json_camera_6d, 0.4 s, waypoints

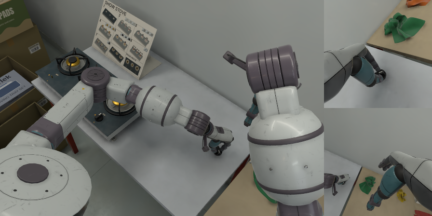R 280 -3 775, -1 62 78, 77 -49 40, 119, tips 21 -14 152, 30 130 154, 6 130 155. L 257 184 1311, 1 61 79, -96 22 -16, 4, tips 21 -40 153, 24 -74 155, 8 -55 80. Base. Camera 1183, 1 -62 -78
{"right": {"position": [0.280, -0.003, 0.775], "rotation": [-0.634, -0.611, 0.474, 0.773, -0.491, 0.401], "gripper": 0.119, "thumb": [0.021, -0.014, 0.152], "index": [0.030, 0.130, 0.154], "middle": [0.006, 0.130, 0.155]}, "left": {"position": [0.257, 0.184, 1.311], "rotation": [0.276, 0.761, -0.588, -0.961, 0.225, -0.160], "gripper": 0.004, "thumb": [0.021, -0.040, 0.153], "index": [0.024, -0.074, 0.155], "middle": [0.008, -0.055, 0.080]}, "base": [0.000, 0.000, 0.000]}

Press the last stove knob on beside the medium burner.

{"right": {"position": [0.280, -0.004, 0.775], "rotation": [-0.634, -0.611, 0.474, 0.774, -0.491, 0.401], "gripper": 0.119, "thumb": [0.021, -0.014, 0.152], "index": [0.030, 0.130, 0.154], "middle": [0.006, 0.130, 0.155]}, "left": {"position": [0.257, 0.177, 1.302], "rotation": [0.275, 0.760, -0.588, -0.961, 0.224, -0.160], "gripper": 0.000, "thumb": [0.022, -0.055, 0.149], "index": [0.026, -0.059, 0.150], "middle": [0.008, -0.055, 0.078]}, "base": [0.000, 0.000, 0.000]}
